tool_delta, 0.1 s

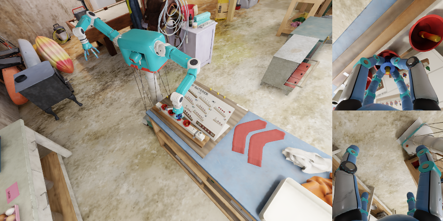R -797 613 1237, 0 100 -2, 83 -1 -55, 126, tips 0 -73 123, 72 0 123, 0 72 123, -72 0 123. L -24 901 648, -1 100 -1, -73 0 68, 19, tips 0 17 123, 17 0 123, 0 -16 123, -16 0 123. Base. Camera 1849, -11 78 62, 99 14 0

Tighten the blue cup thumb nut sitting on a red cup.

R500500500t500500500i500500500m500500500r500500500 L500500499500500501486t500493497i489500495m501510495r510500495 B500500500
